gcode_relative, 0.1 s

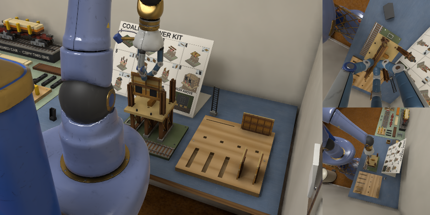R 415 42 237, -6 4 -100, 100 1 -6, 5, tips 0 -15 147, 7 5 146, -6 5 146. Base. Camera -407 -372 733, 76 33 -56, 41 -91 1

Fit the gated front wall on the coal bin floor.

G91 G1 X0.3 Y0.2 Z-8.1 A0.0 B0.0 C0.0 S0.0
